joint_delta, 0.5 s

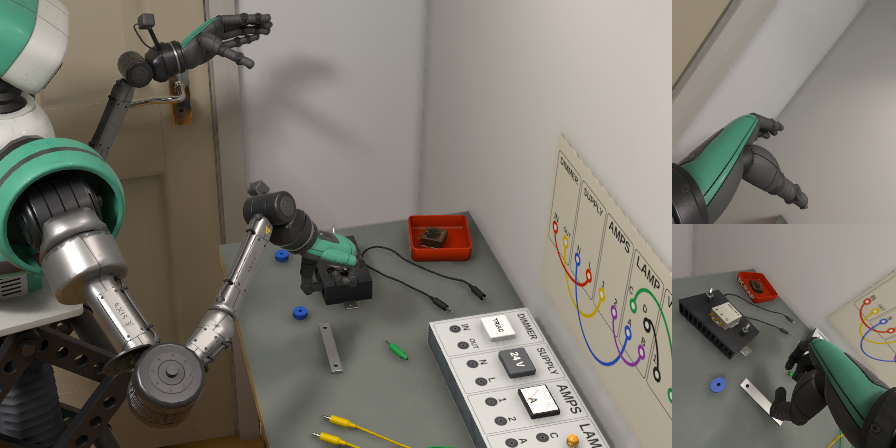R joints 8 61 -5 132 39 -81 44, 437 -294 104, 1 -3 -100, 99 -11 1, 17, tips 17 24 106, 17 69 107, 6 43 74, -10 40 66, -22 39 60. L joints 14 -10 -7 138 -2 -52 67, 522 112 363, 74 -67 -8, -66 -70 -27, 96, tips 15 12 123, 21 -106 124, 4 -106 125, -13 -107 122, -28 -104 102. Torso joints 282. Camera -300 -1540 1242, 42 70 -57, 86 -51 0

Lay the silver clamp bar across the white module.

R401481523491414506595501t500500500i500499500m500500501r500500500l500500500 L500500500499500501500500
